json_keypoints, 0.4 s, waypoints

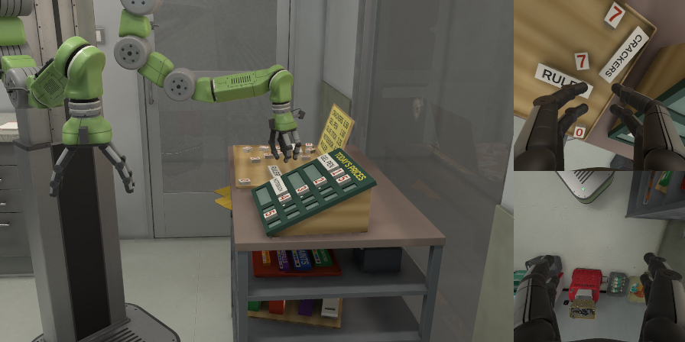R 494 -229 210, 0 0 -100, 61 80 0, 126, tips 18 -74 147, 18 74 147, -18 74 147, -18 -74 147. L 398 507 97, 8 9 -99, 97 -25 5, 34, tips 18 25 147, 18 -25 147, -18 -25 147, -18 25 147. Base. Camera 1389 -689 565, -65 69 -32, 73 69 1
{"right": {"points": [494.1, -229.2, 330.3, 449.7, -287.4, 210.4, 538.2, -171.1, 210.2], "thumb": [18.4, -73.8, 146.7], "index": [18.4, 73.7, 146.7], "middle": [-18.4, 73.7, 146.7], "ring": [-18.4, -73.7, 146.7]}, "left": {"points": [388.4, 495.5, 215.7, 423.9, 499.8, 98.1, 372.1, 513.4, 95.2], "thumb": [18.4, 24.7, 146.8], "index": [18.4, -24.9, 146.8], "middle": [-18.4, -24.9, 146.5], "ring": [-18.4, 24.8, 146.6]}, "base": [0.0, 0.0, 0.000]}

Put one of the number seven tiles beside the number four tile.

{"right": {"points": [494.1, -228.3, 330.4, 449.7, -286.5, 210.5, 538.3, -170.3, 210.3], "ring": [-18.4, -73.6, 146.7]}, "left": {"points": [381.1, 584.4, 180.5, 408.0, 580.8, 60.6, 354.6, 588.5, 60.5], "thumb": [18.4, 24.6, 146.9], "index": [18.4, -24.9, 146.9], "middle": [-18.4, -24.5, 146.8], "ring": [-18.4, 25.1, 146.7]}}
